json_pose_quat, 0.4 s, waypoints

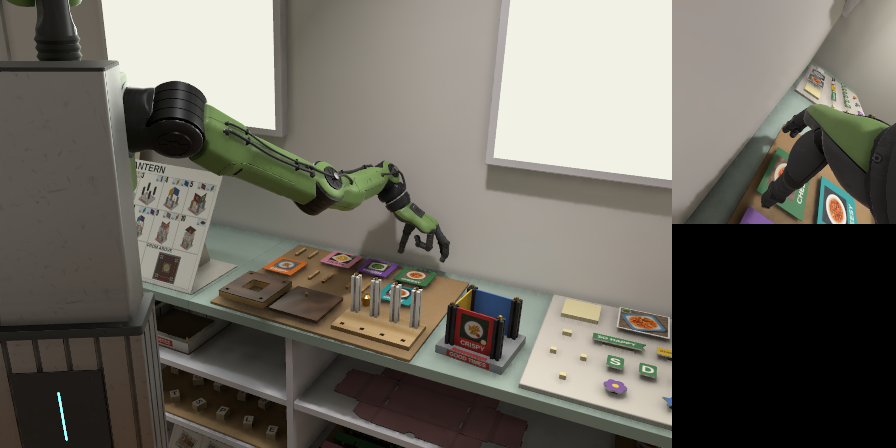R 422 -702 70, 7 -5 -100, -48 -88 1, 95, tips 15 -8 124, 24 102 125, 6 102 125, -10 40 66. Base. Camera -986 -328 685, 93 -10 -35, -10 -99 1
{"arm": {"position": [0.422, -0.702, 0.070], "rotation": [0.014, 0.968, -0.249, 0.042], "gripper": 0.095, "thumb": [0.015, -0.008, 0.124], "index": [0.024, 0.102, 0.125], "middle": [0.006, 0.102, 0.125], "ring": [-0.010, 0.040, 0.066]}, "base": [0.000, 0.000, 0.000]}

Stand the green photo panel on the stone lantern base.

{"arm": {"position": [0.421, -0.704, 0.025], "rotation": [0.036, 0.963, -0.248, 0.098]}}
